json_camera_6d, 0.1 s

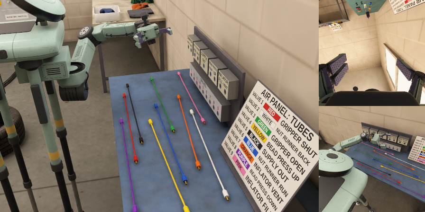R -17 -267 1266, 24 36 -90, 94 -32 12, 120. Base. Camera 800, -4 -87 -49
{"arm": {"position": [-0.017, -0.267, 1.266], "rotation": [0.250, 0.874, 0.417, 0.939, -0.324, 0.116], "gripper": 0.120}, "base": [0.000, 0.000, 0.000]}

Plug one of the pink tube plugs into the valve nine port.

{"arm": {"position": [0.030, -0.299, 1.247], "rotation": [-0.126, 0.982, 0.141, 0.922, 0.063, 0.383], "gripper": 0.120}, "base": [0.000, 0.000, 0.000]}
